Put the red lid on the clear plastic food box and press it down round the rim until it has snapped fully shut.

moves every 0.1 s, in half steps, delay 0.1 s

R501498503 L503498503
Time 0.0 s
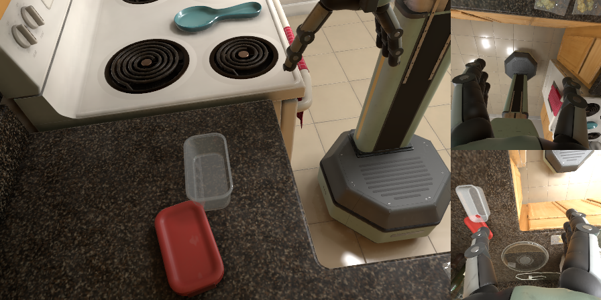C551 R536585359501600501599499512126t500425645i523574647m500574647r477574647e537506435 L653578350500600500401500488126t500576645i523426647m500426647r477426647e707502407

R501502503 L503504503
R503514503e501516496 L501514503e496518499
R503530503e501534496 L501530503e494534498
R501542503e499544496 L501544503e497544497
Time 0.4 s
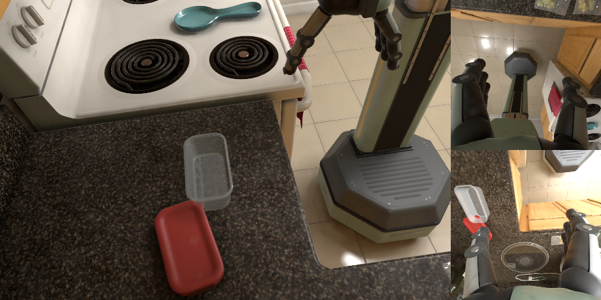C551 R536589359501600501599499512126t500425645i523574647m500574647r477574647e536510435 L653582350500600500401500488126t500576645i523426647m500426647r477426647e707506407

R501548503e495546496 L501550503e500546494
R503544503e497544495 L503544503e499544496
R503540503e499542496 L503540503e499544497
R503536503e501540496 L503538503e496542499
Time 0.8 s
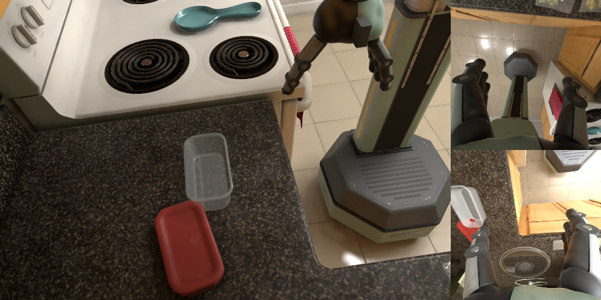C551 R536600359501600501599499512126t500425645i523574647m500574647r477574647e536520435 L653592350500600500401500488126t500576645i523426647m500426647r477426647e708515406

R501536503e501540496 L503538505e496542499
R501536503e501540496 L501538503e496542501
R501538503e501540496 L501538503e494542498
R501534503e503538497 L501534503e494540500
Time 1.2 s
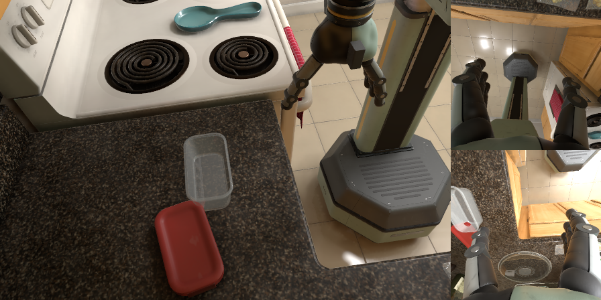C551 R536608359501600501599499512126t500425645i523574647m500574647r477574647e536528435 L653601350500600500401500488126t500576645i523426647m500426647r477426647e708524406

R503524503e508534496 L503524503e492536506
L503510503
hold
hold
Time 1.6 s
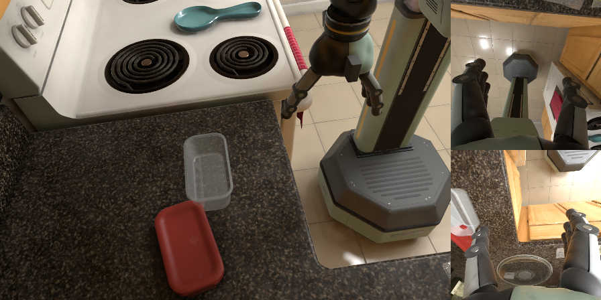C551 R536611359501600501599499512126t500425645i523574647m500574647r477574647e537532435 L653604350500600500401500488126t500576645i523426647m500426647r477426647e707528407

hold
hold
R484504491497498501500t500501500i500499500m500499500r500499500
R465508480496496501500t500502500i500499500m500499500r500499500
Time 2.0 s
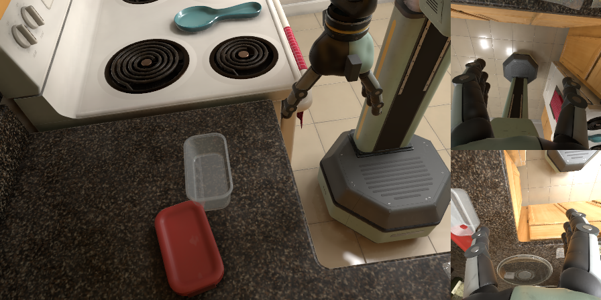C551 R536612359501600500599499512126t500425645i523574647m500574647r477574647e537532435 L653604350500600500401500488126t500576645i523426647m500426647r477426647e707528407

R442514466494496500500t500508503i500496502m500496502r500496502 L501500503
R425518454494494500500t500501500i500499500m500499500r500499500
R418520449494492500500t500502500
R416520447491492501500t500511503i500495501m500495501r500495501
